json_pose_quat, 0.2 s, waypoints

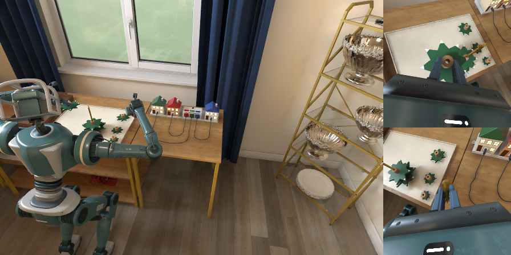R 456 -302 229, 57 35 -75, 53 -85 1, 12. L 468 165 246, 56 -37 -74, -55 -84 0, 25. Base. Camera -747 -815 1147, 77 8 -63, 14 -99 4
{"right": {"position": [0.456, -0.302, 0.229], "rotation": [0.094, -0.899, -0.256, -0.343], "gripper": 0.012}, "left": {"position": [0.468, 0.165, 0.246], "rotation": [0.105, 0.893, -0.267, 0.348], "gripper": 0.025}, "base": [0.000, 0.000, 0.000]}

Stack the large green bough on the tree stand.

{"right": {"gripper": 0.000}, "left": {"position": [0.470, 0.123, 0.275], "rotation": [0.103, 0.892, -0.263, 0.352], "gripper": 0.015}}
